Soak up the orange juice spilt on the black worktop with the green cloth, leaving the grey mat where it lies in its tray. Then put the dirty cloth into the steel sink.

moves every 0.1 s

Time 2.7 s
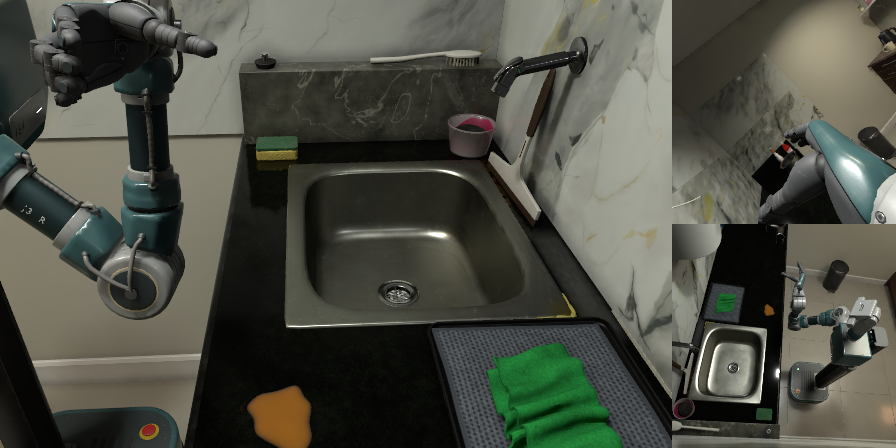C532 R459531370569501428429481432096t515488623i521606624m504606625r487607622l472604602e434617408

R499499501
R504504501500498501500t500505501i500495501m500495500r500495500l500497502e497502494
R512511502501496504500e493505485
R522519502501493506500i500495501m500495500r500495500l500497502e488509484
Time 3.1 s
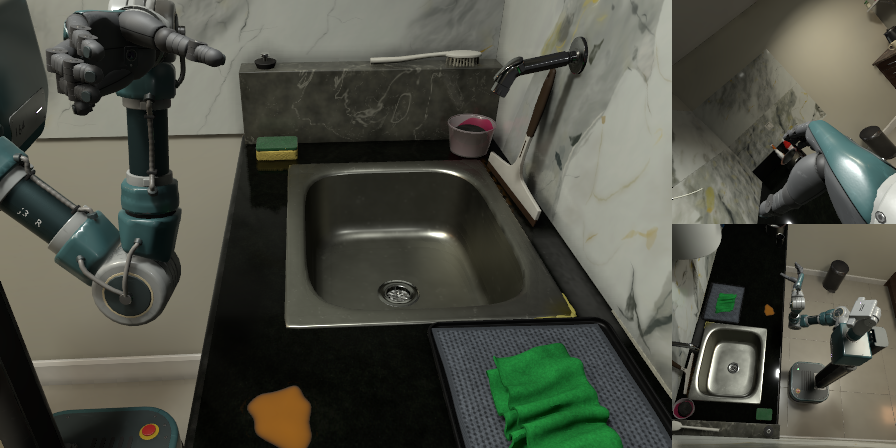C532 R462534370572503430432480429094t515492624i521601625m504602625r488602622l472602604e433618406

R529525502501491508500t500503501i500499500m500499500r500496500l500497502e486512490
R535530502502489510500t500508502i500496501m500499500e484515497
R539533502502487511500t500502500i500498500m500497500e484515500
R541535502502486512500t500504500m500498500e484514500
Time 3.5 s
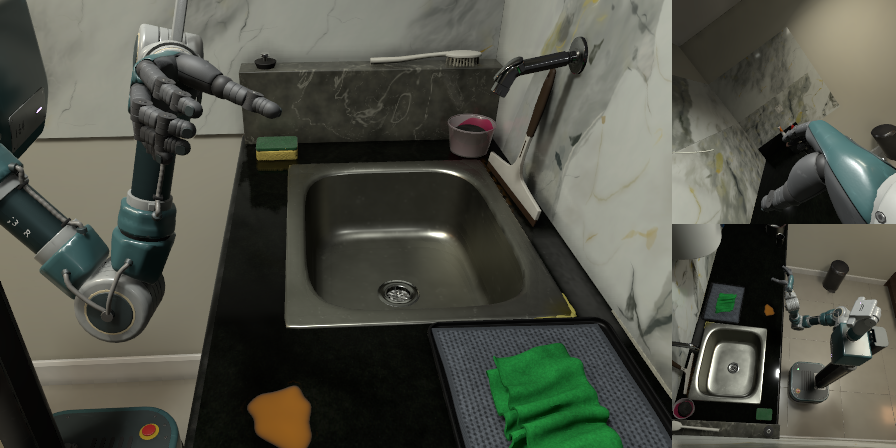C532 R478546370581515443448473419086t515497625i521597626m504600625r488599622l472599605e427623403

R542537502502486512500t500509501i500496501m500497500e486512499
R543536502503486512500t500498500i500501500m500499500e488509497
R544536503503486512500t500496499
R543536502502486512500
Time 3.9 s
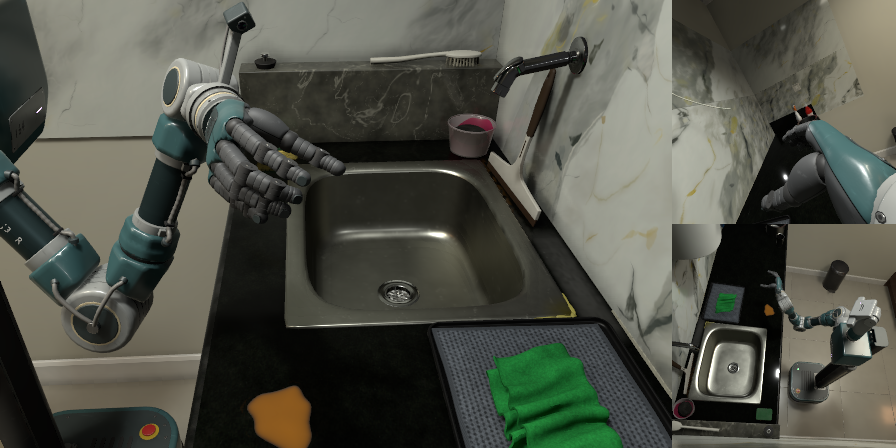C532 R496562371586531460469469410086t515497625i521598626m504598625r488599622l472599605e422627403

R544536502502486512500t500497499
R544536502502486512500
R544536502502486512500
R544536502502486512500e504497498
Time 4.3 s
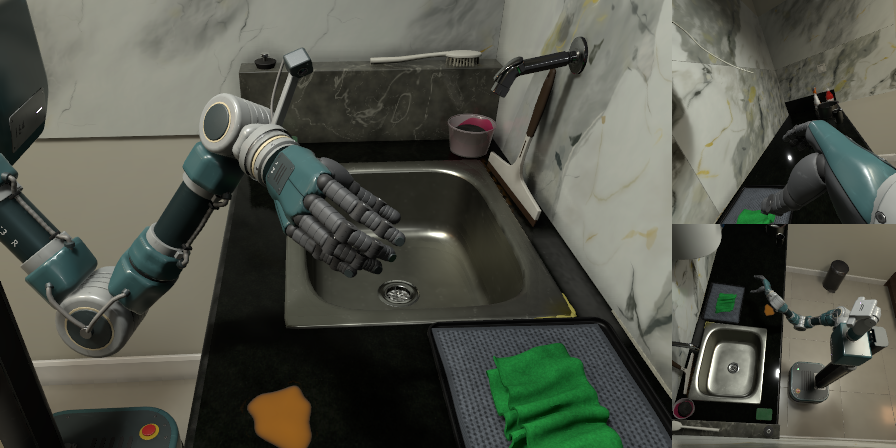C532 R512576372586545475489469406088t515495624i521598626m504598625r488599622l472599605e421627401

R544535501503486512500e508494499
R545535502503486512500
R545534502502486511500
R545536502502486511500
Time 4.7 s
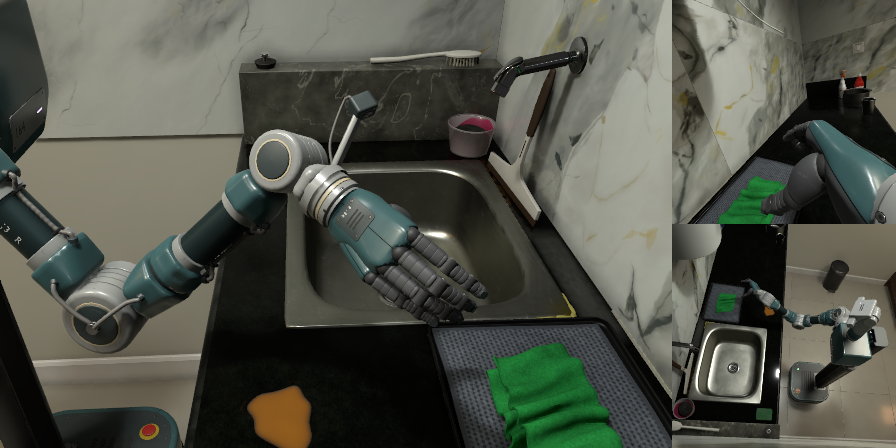C532 R530591373580559493512472405088t515495624i521598626m504598625r488599622l472599605e424624400

R545535501502486512500e518484500
R544536502502486512500e522482511
R542535503502486511500e523479509
R537533503501488510500e522477503
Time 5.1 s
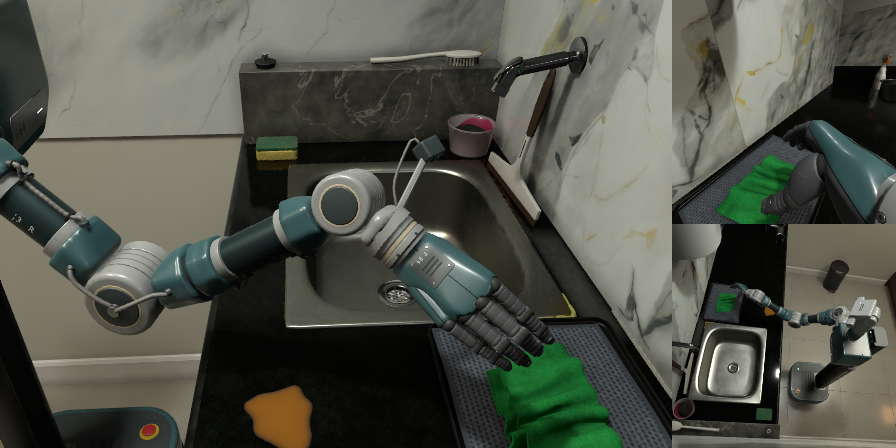C532 R548607374569572510534480408088t515495624i521598626m504598625r488599622l472599605e432618402

R532528501501490508500e522475506
R526523502501492507500e521476511
R521517503501493505500e519477510
R513510502500495503500e513483505
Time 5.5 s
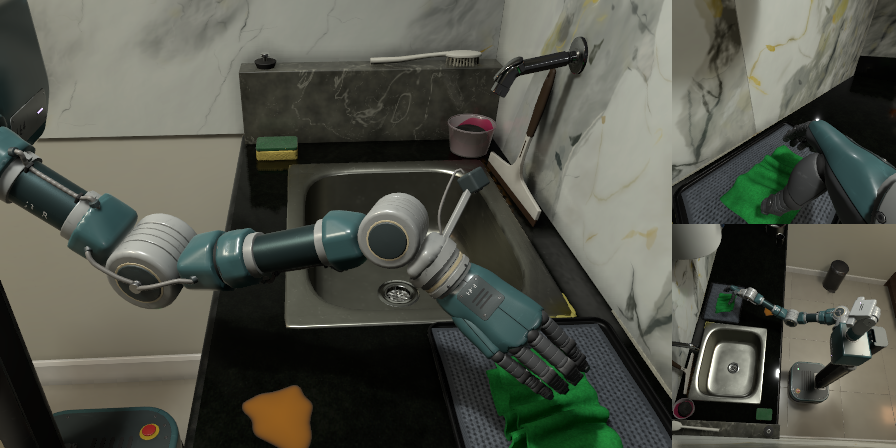C532 R560618374559578520548486413088t515495624i521598626m504598625r488599622l472599605e440609404

R505503502
hold
hold
hold
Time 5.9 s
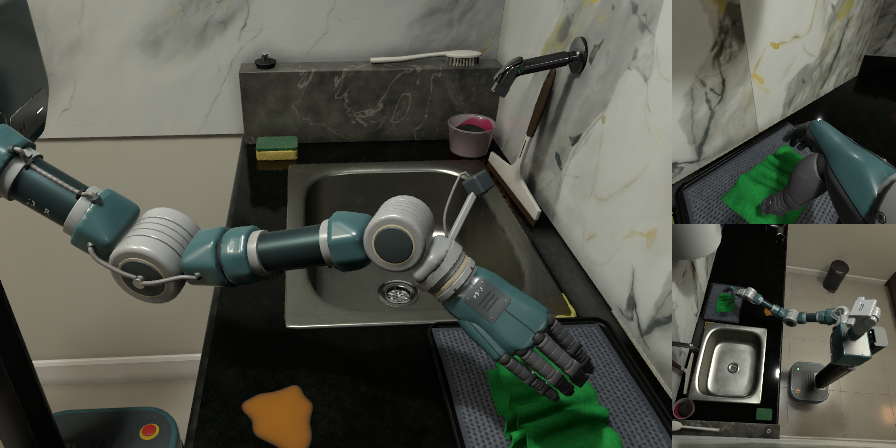C532 R560619374558579520549486414088t515495624i521598626m504598625r488599622l472599605e441607405

hold
hold
R498498501
hold
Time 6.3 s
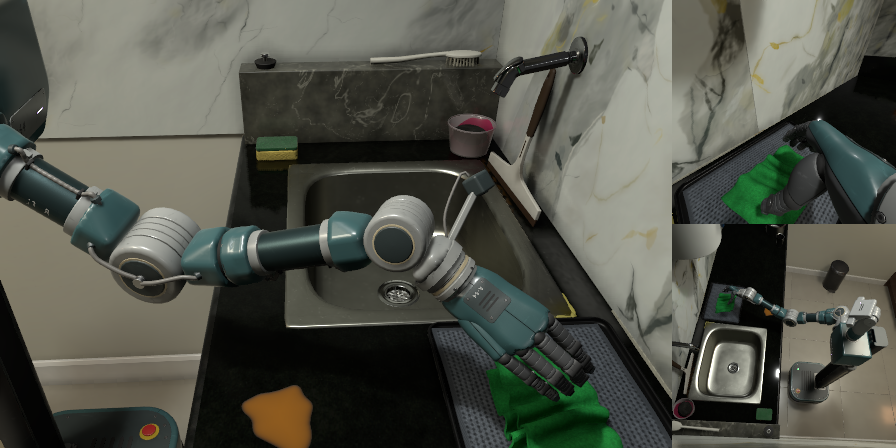C532 R560619374558579520549486414088t515495624i521598626m504598625r488599622l472599605e441607405

hold
hold
R502509502
R506520502
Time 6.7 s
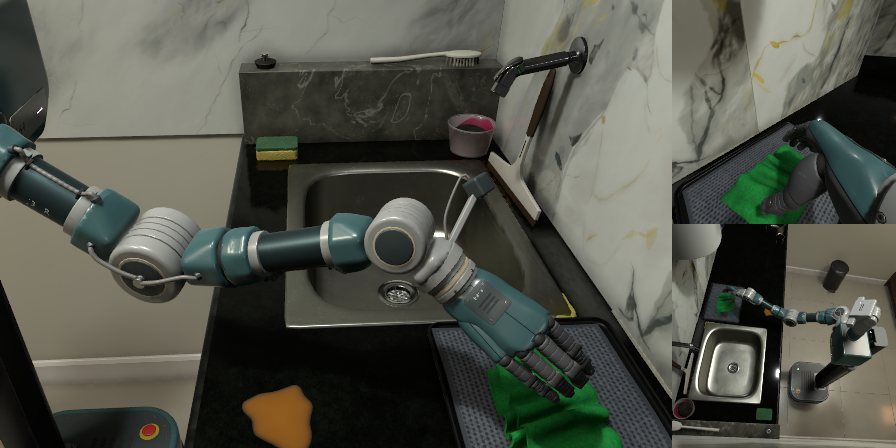C532 R561621374558579520549486414088t515495624i521598626m504598625r488599622l472599605e441607405

R507528502
R506527500
R503525500
R501522501
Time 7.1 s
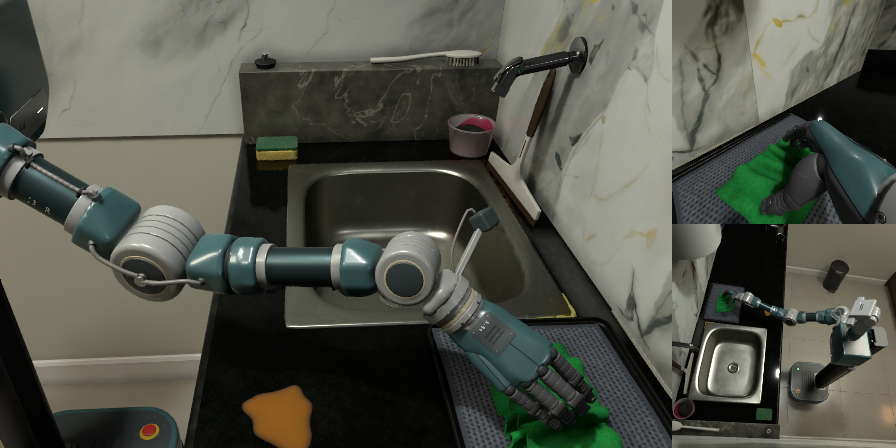C532 R564632374558579520549486414088t515495624i521598626m504598625r488599622l472599605e442606405

R500519502
R499516501
R499508501
R498502501
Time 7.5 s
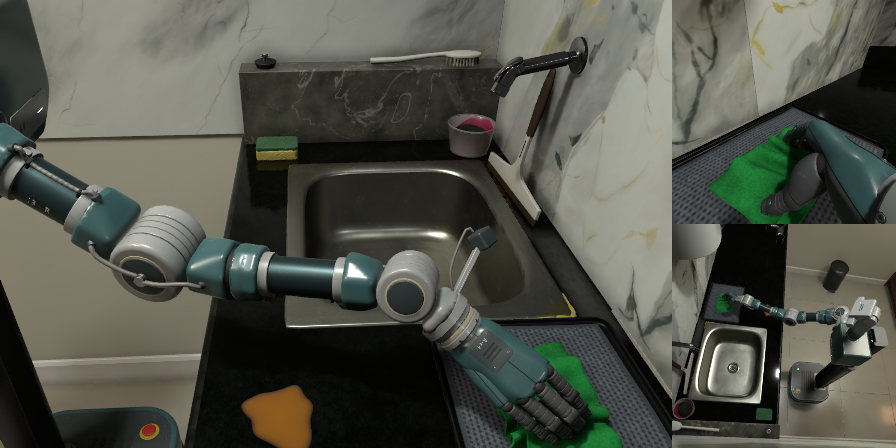C532 R564638374558579520549486414088t515495624i521598626m504598625r488599622l472599605e442606404

hold
hold
hold
R499496501499500500500t500505500i500496500m500495500r500495500l500498501
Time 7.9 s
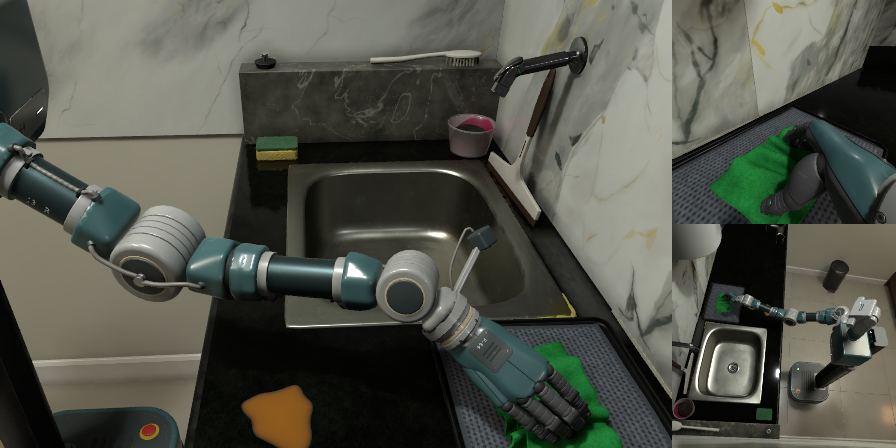C532 R564638374558579520549486414088t515495624i521598626m504598625r488599622l472599605e442606405

R499494501498500500500
R498494501498500499500t500505500m500495500r500495500
R498497501498500499500t500505500i500497500m500495500r500495500l501497501
R498499501498500499500t500505500i500497500m500495500r500495500
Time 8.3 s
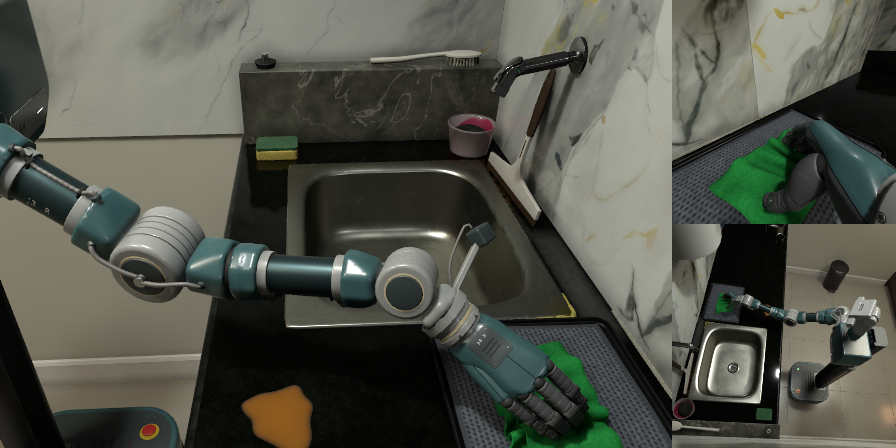C532 R564636374559579518548484414076t515502624i521593626m504591625r488592622l472596607e441606405

R499498501498500499500t500505500i500497500m500495500r500495500
R498499502498500499500t500505500i500497500m500495500r500495500l500497502
R498499502498500499500t500505500i500497500m500495500r500495500l500492502
R498499501497500500500t500505500i500497500m500495500r500495500l500489502
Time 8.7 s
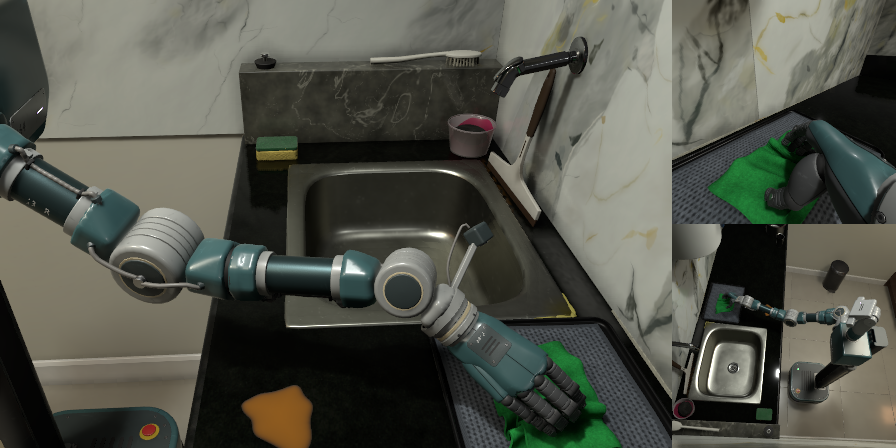C532 R564636375560579516548481415065t515508624i521589626m504585625r488586622l473588609e441607405

R498499501497501500500t500504500i500497500m500495500r500495500l500497501
R498499501498501499500t500504500i500497500m500495500r500495500l500499499
R498499501498500499500t500504500i500497500m500495500r500495500l500498499
R498498501497500499500t500504500i500497500m500495500r500495500
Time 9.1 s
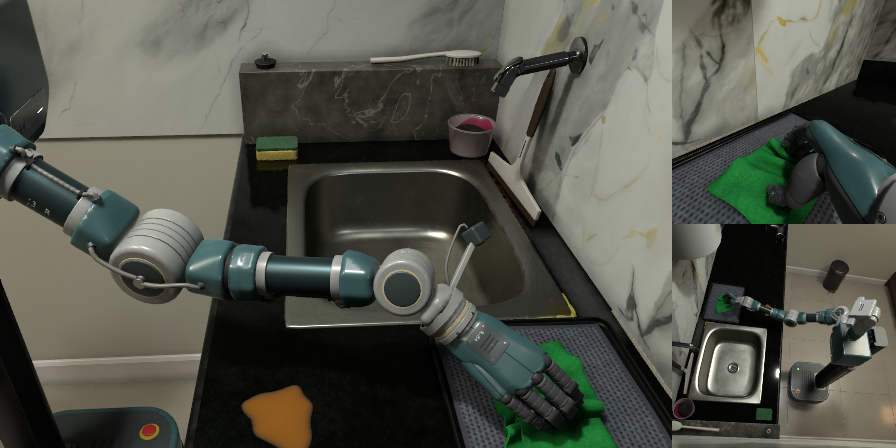C532 R564636374560579513548478415055t515513624i521586626m504579625r488580622l473584609e441608406

R498498501497500499500t500504500i500496500m500495500r500495500l500496500
R498499502497500499500t500504500m500495500r500495500l500495500
R499499501497500500500t500504500i500496500m500495500r500495500l500495500
R499499501497500500500t500504500i500496500m500495500r500495500l500495500
